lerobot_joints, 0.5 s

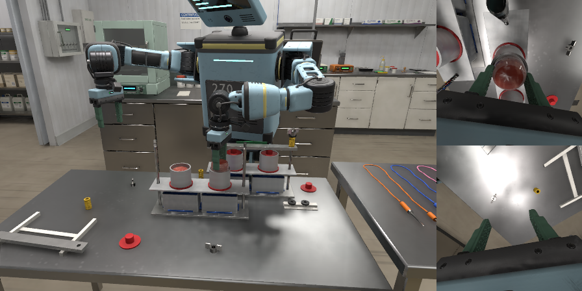R joints 114 55 -104 94 99 -87 -42, 479 -341 306, 0 0 -100, 98 -18 0, 71. L joints 89 22 -90 96 81 -87 -16, 438 65 190, 0 0 -100, 100 0 0, 57. Torso joints 512. Base. Camera 1275 376 587, -88 -33 -35, -35 94 0
{"right_j1.pos": 114.0, "right_j2.pos": 55.0, "right_j3.pos": -104.2, "right_j4.pos": 94.4, "right_j5.pos": 98.6, "right_j6.pos": -87.4, "right_j7.pos": -41.7, "right_grip.pos": 65, "left_j1.pos": 89.2, "left_j2.pos": 22.4, "left_j3.pos": -90.5, "left_j4.pos": 96.0, "left_j5.pos": 80.6, "left_j6.pos": -86.8, "left_j7.pos": -16.1, "left_grip.pos": 52, "t1.pos": 511.8, "forward.pos": 0.0, "left.pos": 0.0, "turn_left.pos": 0.0}

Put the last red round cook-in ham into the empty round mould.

{"right_j1.pos": 114.0, "right_j2.pos": 55.0, "right_j3.pos": -104.2, "right_j4.pos": 94.4, "right_j5.pos": 98.6, "right_j6.pos": -87.4, "right_j7.pos": -41.7, "right_grip.pos": 65, "left_j1.pos": 88.4, "left_j2.pos": 22.3, "left_j3.pos": -90.9, "left_j4.pos": 95.8, "left_j5.pos": 79.8, "left_j6.pos": -86.2, "left_j7.pos": -16.1, "left_grip.pos": 50, "t1.pos": 511.9, "forward.pos": 0.0, "left.pos": 0.0, "turn_left.pos": 0.0}
